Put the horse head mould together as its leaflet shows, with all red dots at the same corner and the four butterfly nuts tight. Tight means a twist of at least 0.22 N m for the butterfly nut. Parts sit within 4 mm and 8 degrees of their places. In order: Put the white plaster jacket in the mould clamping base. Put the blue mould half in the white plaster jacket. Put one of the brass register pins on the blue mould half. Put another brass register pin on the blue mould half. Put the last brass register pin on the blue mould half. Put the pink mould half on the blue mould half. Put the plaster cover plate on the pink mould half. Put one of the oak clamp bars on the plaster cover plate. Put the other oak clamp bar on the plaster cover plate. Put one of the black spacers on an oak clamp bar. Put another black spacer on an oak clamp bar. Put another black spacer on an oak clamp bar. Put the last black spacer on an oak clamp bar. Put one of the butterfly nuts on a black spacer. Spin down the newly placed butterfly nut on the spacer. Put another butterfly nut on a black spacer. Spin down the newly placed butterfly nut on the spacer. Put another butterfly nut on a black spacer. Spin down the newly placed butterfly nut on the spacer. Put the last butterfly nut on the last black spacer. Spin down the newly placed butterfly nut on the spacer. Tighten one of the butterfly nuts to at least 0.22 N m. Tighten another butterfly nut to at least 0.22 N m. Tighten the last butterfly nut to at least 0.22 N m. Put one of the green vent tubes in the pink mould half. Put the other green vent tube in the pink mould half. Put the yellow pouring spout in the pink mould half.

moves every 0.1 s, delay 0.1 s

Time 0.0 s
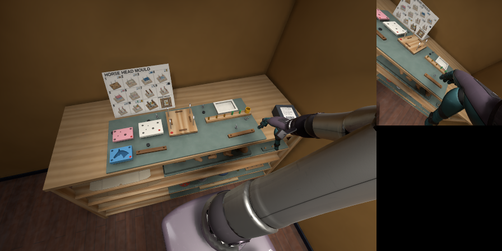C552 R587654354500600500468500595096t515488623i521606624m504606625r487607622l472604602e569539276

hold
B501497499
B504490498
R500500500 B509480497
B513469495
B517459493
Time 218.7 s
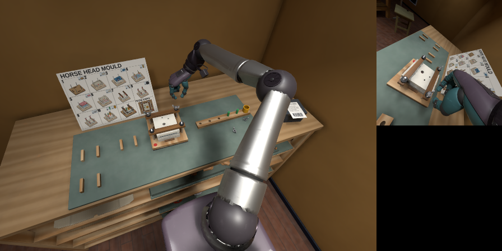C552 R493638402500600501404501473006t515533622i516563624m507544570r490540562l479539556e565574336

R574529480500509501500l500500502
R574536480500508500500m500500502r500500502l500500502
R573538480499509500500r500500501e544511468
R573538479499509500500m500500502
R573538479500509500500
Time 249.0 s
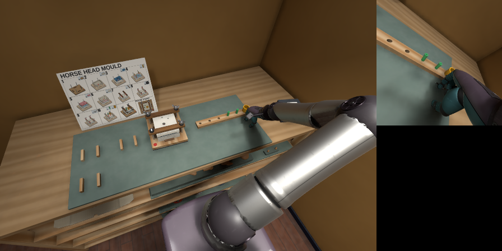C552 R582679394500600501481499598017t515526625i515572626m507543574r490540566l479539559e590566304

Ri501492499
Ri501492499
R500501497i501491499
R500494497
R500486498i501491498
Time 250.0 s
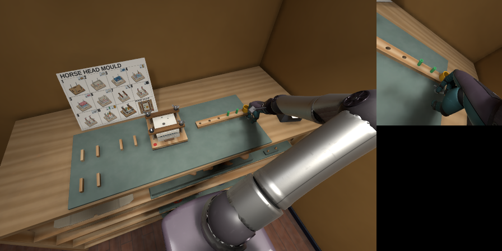C552 R582669396500600500481500598012t515526625i516562624m507543574r490540566l479539559e586560302

R498515508i499504501
R499511502i499504501
hold
Ri500503500
Ri500502500
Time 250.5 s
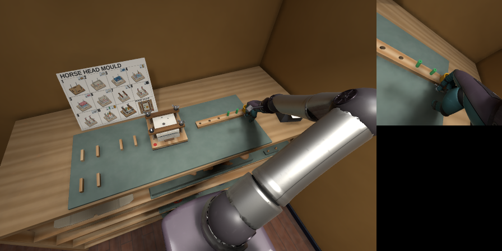C552 R581674400499600500481500598014t515526625i515568626m507543574r490540566l479539559e586564306

hold
hold
hold
R501500495
R502500491i500499500
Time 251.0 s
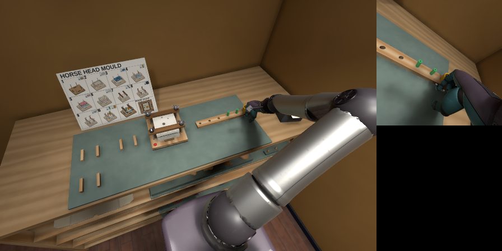C552 R581674400500600500481500598015t515526625i515569626m507543574r490540566l479539559e587564306

R503502486
R503504484
R503507484
R502508485
R502509488
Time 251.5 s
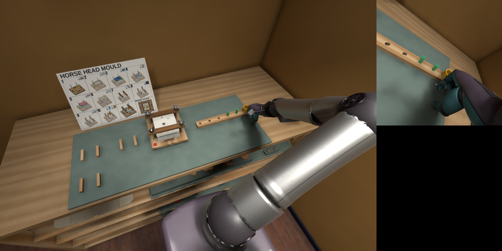C552 R582675395500600500481500598015t515526625i515569626m507543574r490540566l479539559e589564303

R501509491
R501508495i500499499
R500506497
hold
R499502499
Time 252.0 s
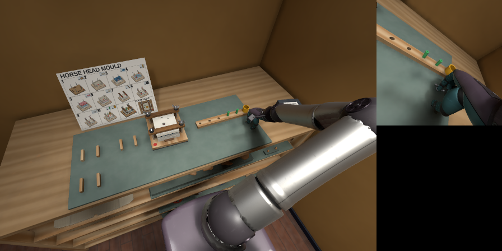C552 R583679392500600500481500598015t515526625i515568625m507543574r490540566l479539559e591566302

R499501499
Ri500500501
hold
hold
R499501500
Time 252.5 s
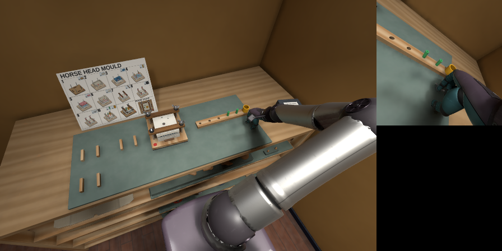C552 R583679392500600500481500598015t515526625i515568625m507543574r490540566l479539559e591566302

R499501501
R499500502
R499499502
R499497503
R499494504i500502500
R499489507i500502500
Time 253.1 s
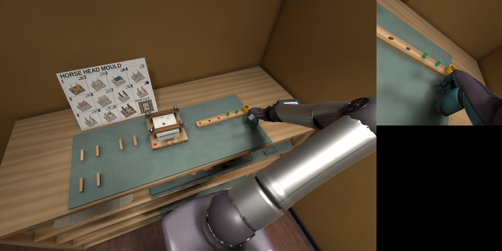C552 R583679393499600500481500598014t515526625i515567625m507543574r490540566l479539559e591566303

R498485509
R498486511
R498489510
R499493507
hold
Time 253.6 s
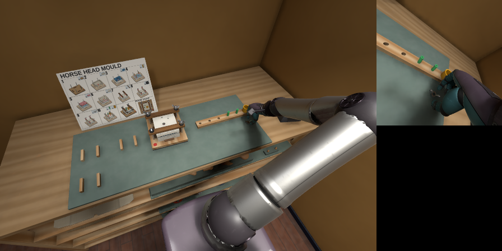C552 R583674397500600500481500598015t515526625i515569625m507543574r490540566l479539559e588564304

R499498500
hold
hold
R499504500500501499500
R500508502500502499500
R499510502
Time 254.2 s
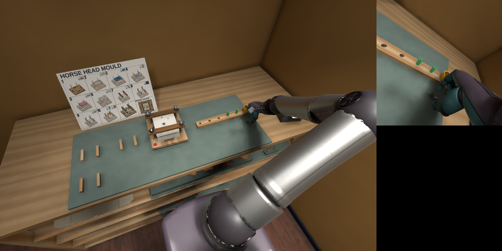C552 R582674398500600500481500598015t515526625i515569625m507543574r490540566l479539559e587564306

R500508501
R500508499
R500509499
R499510499
R499510499
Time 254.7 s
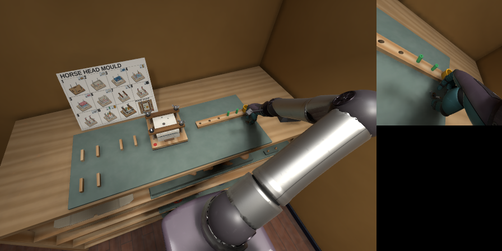C552 R583678398500600500483500598015t515526625i515569625m507543574r490540566l479539559e588566307

R499507499
hold
hold
Ri500499500
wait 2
Rt500506500i500495500
hold
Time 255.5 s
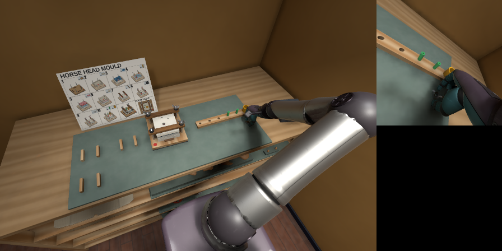C552 R583681399500600500483500598015t515526625i515568625m507543574r490540566l479539559e589568308

Ri500495500
Rt500505500i501493500
Rt500505500i501493500
Rt500505500i501492499
Rt500505500i501490499
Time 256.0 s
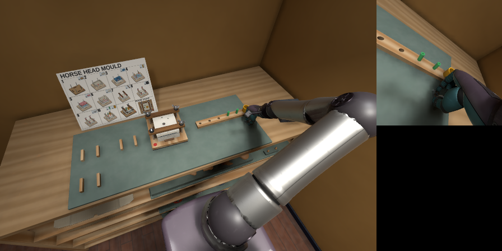C552 R582681399500600500483500598006t515533625i515566627m507543574r490540566l479539559e589568308

Rt500501499i501494498
Rt500506498i501490497m500500499r500500499l500500499
Rt501509497i502487496m500500497r500500497l501500497
R500497498t501510497i501489497
R500490498m500500497r500500497
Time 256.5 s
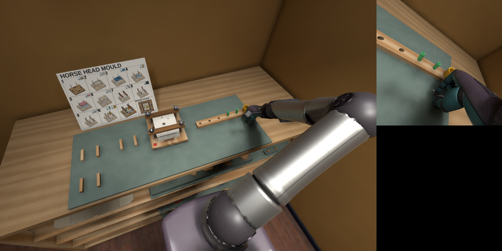C552 R582681399500600500483500598003t515535625i515562626m507543573r490540564l479539558e589568308

R497479498t501508498i502491498m500500497r500500497l501500498
R492467497500498500500t501505498i501494498m500500497l500500498
R479462494500492500500m500500497r500501497
R461464489500484500500l500501499
R443469485500478500500r500501499
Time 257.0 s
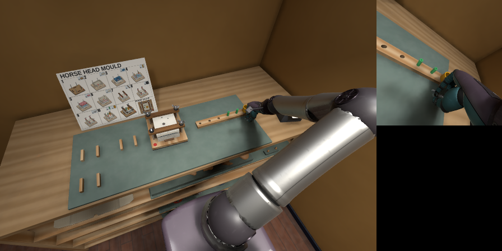C552 R579671397500600500478500598003t515534624i516561626m507544568r490541560l479539555e585560303

R432474483500474500500
R427477482500472500500t501507499
R426479481500471501500t501508498i501493498m500500499
R425479481500471501500t500509497m500501498r499501499l500500499
R425479481500471501500t500510497i501492498r499501498l500501498
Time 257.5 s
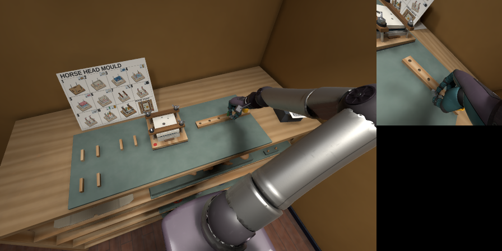C552 R553661391501600500446500584003t516534625i515561626m507544568r490541560l479540554e583556300

R425479481500471500500t500510497i501491498m500500497
R425480480500471500500m500500497r500501498l500501498
R426480480500471500500i502489497r500501498e492501515
R426479480500471501500t501508498i501491497e491503519
R426479481500471501500t501505499i501494498m500500501r500500501
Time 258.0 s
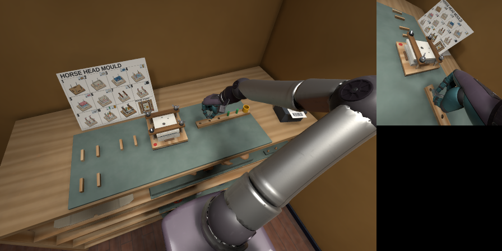C552 R522652384501600501416500555003t515535624i515562626m507544564r490542557l478541552e579554303

R426479481500471501500t501504499m500500502l501499502
R426479481500471500500t501506499m500500503r500499503
R426479481500471500500l501499502
R426479481500471500500
R426480480500471500500m499500502l500500501
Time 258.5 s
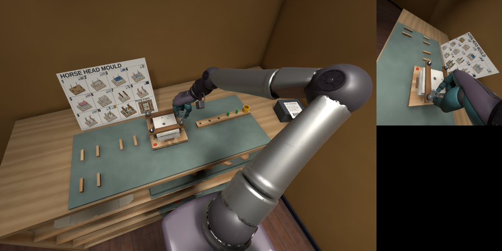C552 R487643375501600501401500511003t515534625i515562626m507544566r490542559l479540554e569556318

R429485481500472500500
R433494482500474500500
R448509486500480501500
R467523491500488501500
R486530495500494501500t501508497i501493498m500500499
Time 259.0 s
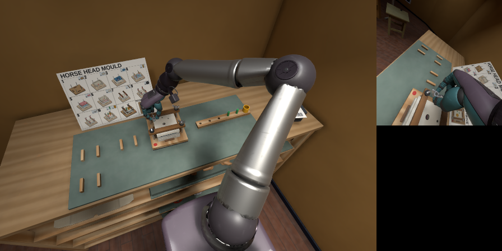C552 R462640369501600501403501476003t515535625i515562626m506544568r490542560l478540554e556560330

R496528498t501507498l500500499
R500519498t501506498i501494499l501500500
R501510499
Rm500500501
hold
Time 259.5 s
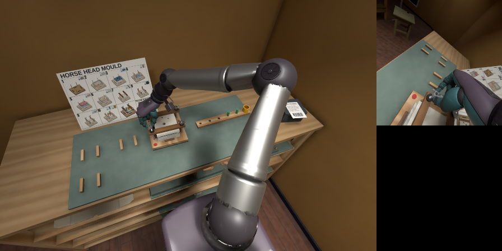C552 R458650368500600501404500470003t516535624i516562626m506544567r490542560l479540554e554566336

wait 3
R501499499
R502499500
hold
hold
R501500499
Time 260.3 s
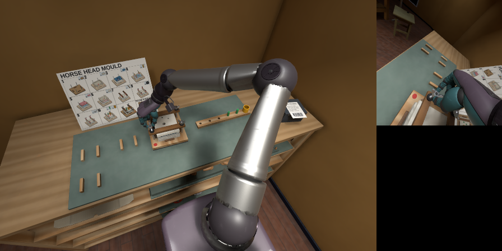C552 R458650368500600501404500471003t516535624i516562626m506544568r490542560l479540554e554566336

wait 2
R502502500500500503500
R503504501500500505500
R503505501500500505500
R502505500
R501507499
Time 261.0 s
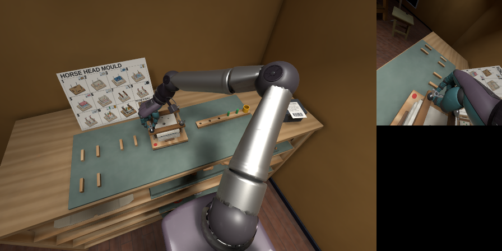C552 R459651368496600501405496471003t516535624i516562626m506544568r490542560l479540554e556568337

R501508499
R500508499
R500507499
R500505499
hold
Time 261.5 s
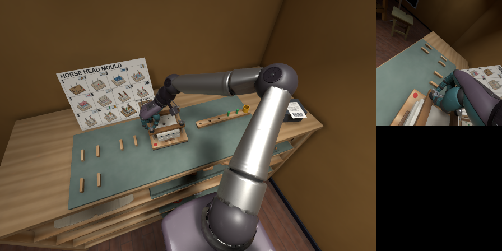C552 R459655368495600501405495471003t516535624i516562626m506544568r490542560l479540554e557571338

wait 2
Rt500502499i500497499
Rt500499500i500499500
Rt500498500i500502500
Rt500496500i500504500
Rt500489500i500510499m500500502r500500502l500500501
Rt500488500i500511499m500499503l500499502
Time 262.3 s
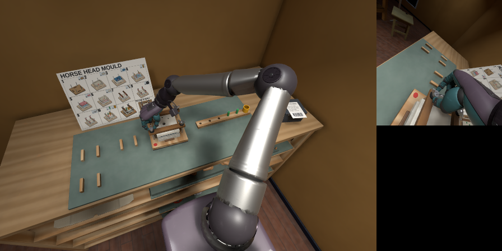C552 R459655368495600501405495471010t516531624i516567626m506544568r490542560l479540554e557571338

Ri500507499m500499504r500500503l500498503
Ri499502500m500499503
Ri499499500m500500503r500500502l501499502
Rr500500502
R502498501500500499500l500500501
R504494504500500496500i500499500l500501501
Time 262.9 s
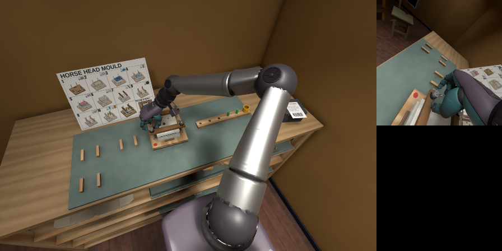C552 R459655368495600501405495471022t515521624i515573626m506543573r490541564l479538558e557571338

R506493509500500495500r500499501
R507494513500500496500l500501501
R510497514r500499501
R515499511
R518500505
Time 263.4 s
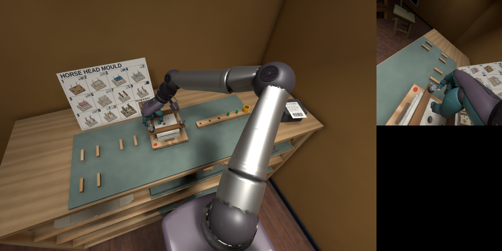C552 R462653373500600500404500470023t515521624i515575626m506543574r490540566l478539559e556570338

R520500498m500500501
R518500491i500496499
R514500484i501494499
R508500480i501493499
R500499478i502493499
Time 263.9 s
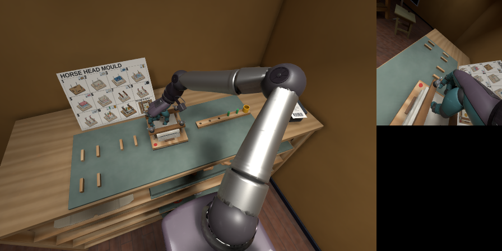C552 R468654370499600501404500471023t515521624i514574625m506543574r490540566l478539559e561568334

R493500480
R486500484
R481500491i500502501
R480500499i500504501
R482500507i499506501
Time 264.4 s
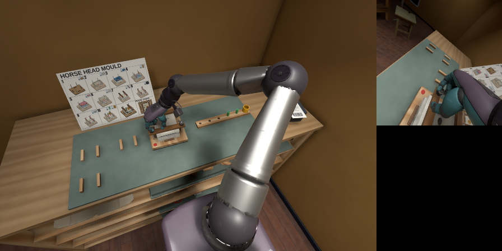C552 R464653365500600500404500471018t515521624i516566624m506543574r490540566l478539559e559566334

R486500513i499507501e488510512
R493500517i499508501
R500500519i498507501
R508500518
R515500514
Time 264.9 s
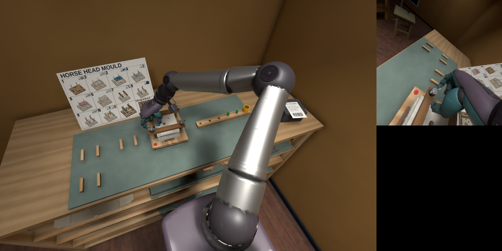C552 R460654371500600500405500470023t515521624i515575626m506543575r490540566l478539559e555569338

R519500508
R521499500i500497500
R518499493i500495500
R515500486i500493500
R509500481i501491499
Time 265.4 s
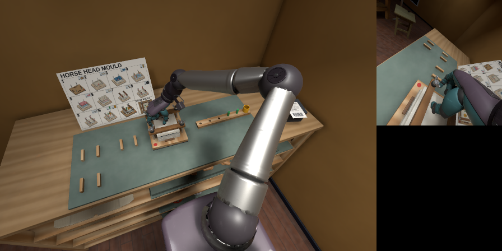C552 R467654373499600501404500471025t515521624i514579626m506543574r490540566l478539559e559570336

R502500478i502491499
R494500479i502492499
R487500482
R482500488
R480500496i500503501
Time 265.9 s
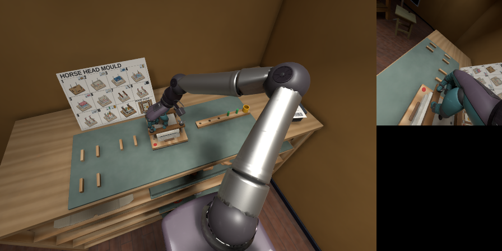C552 R466654366500600501404500471018t515521624i516565624m506543574r490540566l478539559e560567334

R481500504i500506501
R484500511i499508501
R490500516i499509501
R497500519i498508501
R505499518i498506501
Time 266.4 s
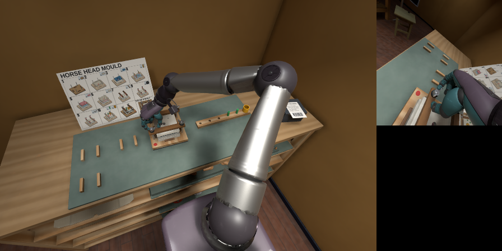C552 R460654370500600500405500470022t516521624i516574626m506543575r490540566l478539559e555569338

R512499515
R517499509
R520500502i499497499
R519500494i500495499
R516500487i500493499
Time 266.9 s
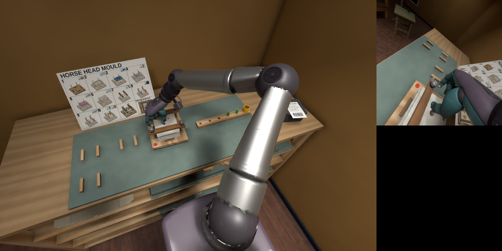C552 R465654374500600500404500471025t515521624i514579626m506543575r490540566l478539559e557570337

R510499482i501492499
R504499479i502491499
R496500478i502492499
R490500481i502493499
R484500487i501498500
